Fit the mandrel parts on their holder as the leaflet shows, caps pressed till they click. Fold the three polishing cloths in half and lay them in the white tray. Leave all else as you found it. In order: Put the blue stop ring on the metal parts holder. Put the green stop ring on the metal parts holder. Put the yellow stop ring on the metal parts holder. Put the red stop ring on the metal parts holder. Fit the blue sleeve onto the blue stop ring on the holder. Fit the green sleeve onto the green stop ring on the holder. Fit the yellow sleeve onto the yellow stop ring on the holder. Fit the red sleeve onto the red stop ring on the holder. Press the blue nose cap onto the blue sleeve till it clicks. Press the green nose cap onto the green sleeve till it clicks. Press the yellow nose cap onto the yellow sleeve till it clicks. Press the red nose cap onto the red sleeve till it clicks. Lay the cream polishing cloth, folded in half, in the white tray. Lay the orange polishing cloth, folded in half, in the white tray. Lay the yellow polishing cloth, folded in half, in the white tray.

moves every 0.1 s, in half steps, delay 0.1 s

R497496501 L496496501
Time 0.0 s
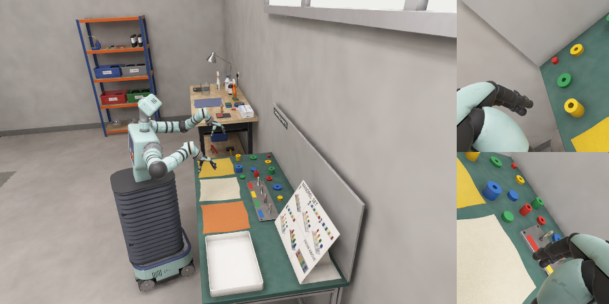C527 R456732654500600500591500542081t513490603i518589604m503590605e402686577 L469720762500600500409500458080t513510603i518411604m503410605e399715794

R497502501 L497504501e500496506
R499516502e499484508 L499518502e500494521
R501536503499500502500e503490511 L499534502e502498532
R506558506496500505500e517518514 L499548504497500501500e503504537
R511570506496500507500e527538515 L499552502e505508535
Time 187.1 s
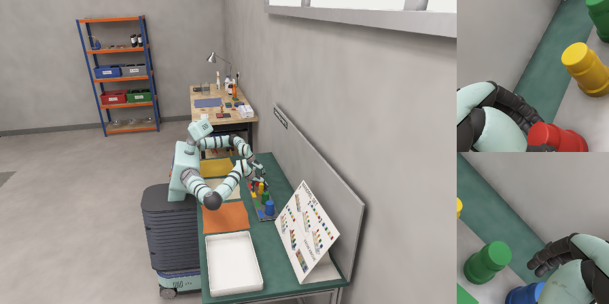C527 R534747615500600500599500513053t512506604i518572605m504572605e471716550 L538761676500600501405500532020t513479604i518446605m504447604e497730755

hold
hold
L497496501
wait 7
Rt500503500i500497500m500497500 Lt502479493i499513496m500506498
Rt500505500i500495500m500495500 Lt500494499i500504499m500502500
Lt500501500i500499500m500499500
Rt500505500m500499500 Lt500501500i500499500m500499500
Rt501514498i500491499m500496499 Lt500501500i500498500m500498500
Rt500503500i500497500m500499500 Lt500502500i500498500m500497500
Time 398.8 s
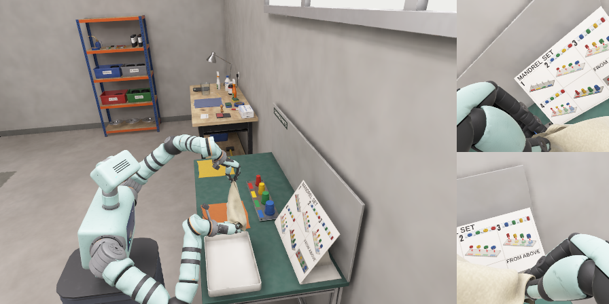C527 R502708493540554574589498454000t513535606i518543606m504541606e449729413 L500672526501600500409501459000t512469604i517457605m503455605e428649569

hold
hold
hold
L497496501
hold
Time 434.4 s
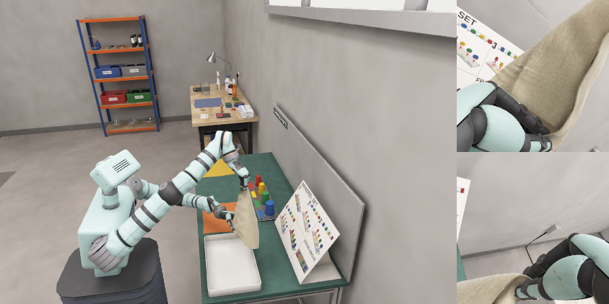C527 R509666501501600500562499422000t514536606i519545606m504541606e440657481 L500721506514511402401500486000t512469606i517459605m504461606e422742595

hold
hold
hold
hold
hold
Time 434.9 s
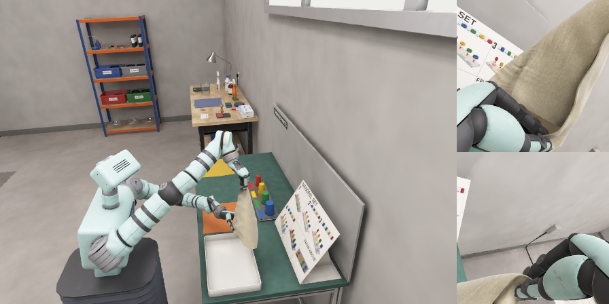C527 R509666501501600500562499422000t514536606i519545606m504541606e440657481 L500721506514511402401500486000t512469606i516459605m504461606e422742595

hold
hold
hold
hold
hold
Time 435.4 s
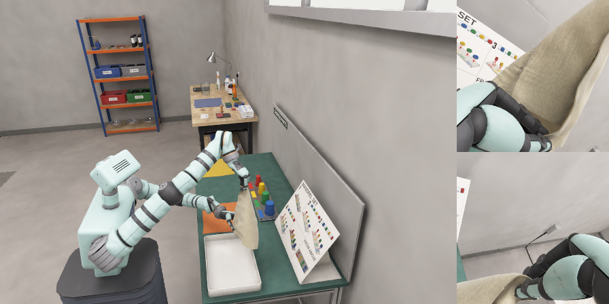C527 R509666501501600500562499422000t514536606i519545606m504541606e440657481 L500721506514511402401500486000t512469606i516459605m504461606e422742595

hold
hold
R494502494e517500480 L497496503504500501500
R494504492 L497496510508500501500
R495506490 L495496515512502502500
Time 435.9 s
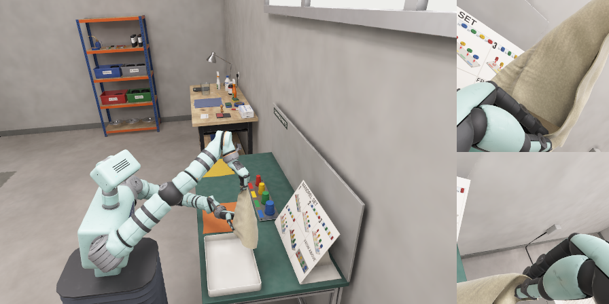C527 R509666501501600499562499422000t514536606i519545606m504541606e441657479 L499721506514512402401500486000t512469606i516458605m504461606e422742595

R493510489 L495496522516502503500
R491512489 L495494528520500502500
R490514486 L494494532524500504500
R490514486502500501500 L492494531524500504500
R492514487 L495494530524500504500
